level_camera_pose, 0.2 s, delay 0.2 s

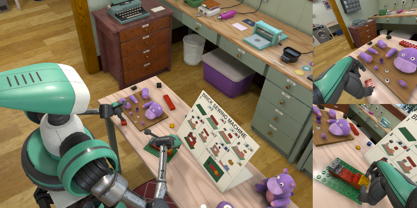R 52 1210 927, -9 99 6, 55 0 83, 16, tips 17 25 107, 17 67 108, 6 44 63, -10 43 56, -22 42 52. L -203 1178 1144, 37 92 15, 23 7 -97, 33, tips 15 -14 124, 15 -79 125, 7 -44 74, -10 -40 66, -21 -39 59. Base. Camera 1254, -1 69 72, 100 1 0
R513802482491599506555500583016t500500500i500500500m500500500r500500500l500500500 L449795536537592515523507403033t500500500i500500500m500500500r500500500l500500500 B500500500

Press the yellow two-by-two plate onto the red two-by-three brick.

R513805482490599505555501583001t500512495i502487495l500500499 L450795536537592515523506403033l500500499
